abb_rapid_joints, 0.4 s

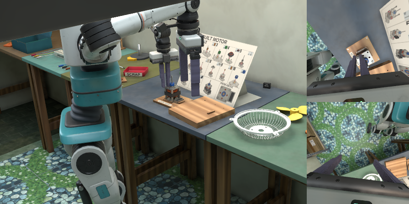R joints 0 111 17 118 -63 95 -148, 331 -386 319, 0 0 -100, 0 100 0, 128. L joints 100 55 -117 124 -96 71 167, 364 230 93, 0 0 -100, 99 15 0, 13. Torso joints 401. Base. Camera 46 -1541 771, 13 91 -39, 98 -17 -6
T_ROB_R: MoveAbsJ [0.5,110.7,17.4,117.7,-63.3,95.1,-148.1], vmax, fine, tool0;
T_ROB_R: g_MoveTo 128.0;
T_ROB_L: MoveAbsJ [99.7,55.3,-116.7,123.8,-96.0,71.4,166.9], vmax, fine, tool0;
T_ROB_L: g_MoveTo 12.7;
Set_torso [401.4];
Set_base [0.0,0.0,0.0];

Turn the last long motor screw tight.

T_ROB_L: MoveAbsJ [99.7,55.3,-116.7,123.9,-96.0,71.4,166.5], vmax, fine, tool0;
T_ROB_L: g_MoveTo 0.0;
Set_base [-0.1,0.1,0.0];
